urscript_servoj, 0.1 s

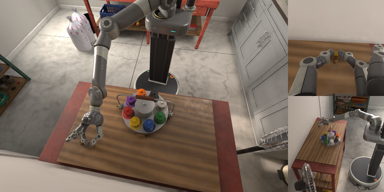R joints 52 102 70 63 32 -8 -27, 927 -195 80, 89 11 -45, 12 -99 0, 8, tips 0 -17 175, 30 111 168, 0 15 178, -30 111 168. Torso joints 889. Base. Camera 969 148 834, -47 -16 -87, -29 96 -2
servoj([0.9048, 1.7822, 1.2229, 1.0997, 0.5556, -0.1451, -0.4678])
rq_move(242)
set_thumb([0.000, -0.017, 0.175])
set_index([0.030, 0.111, 0.168])
set_middle([0.000, 0.015, 0.178])
set_ring([-0.030, 0.111, 0.168])
set_torso([0.889])
set_base([0.000, 0.000, 0.0000])

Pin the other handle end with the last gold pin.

servoj([0.9016, 1.6968, 1.1554, 1.1449, 0.6142, -0.1320, -0.4410])
rq_move(255)
set_thumb([0.000, 0.008, 0.162])
set_index([0.030, 0.109, 0.169])
set_middle([0.000, -0.024, 0.155])
set_ring([-0.030, 0.109, 0.169])
set_base([0.000, 0.000, 0.0003])
